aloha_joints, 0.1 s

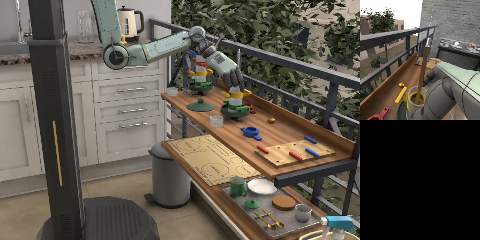R joints -1 1 107 -31 -75 84, 611 -79 145, 44 12 -89, 26 -96 0, 41, tips 19 15 149, 20 98 150, 8 53 89, -13 48 80. Torso joints 742. Base. Camera 78 -1511 570, 19 91 -36, 98 -20 1
[-0.021, 0.018, 1.867, -0.542, -1.313, 1.471, 0.36, 0.019, 0.015, 0.149, 0.020, 0.098, 0.150, 0.008, 0.053, 0.089, -0.013, 0.048, 0.080, 0.742, 0.000, 0.000, 0.000]

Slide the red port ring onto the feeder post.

[-0.025, 0.016, 1.893, -0.550, -1.344, 1.476, 0.38, 0.019, 0.013, 0.149, 0.020, 0.100, 0.150, 0.008, 0.053, 0.089, -0.013, 0.049, 0.079, 0.742, 0.000, 0.000, 0.000]
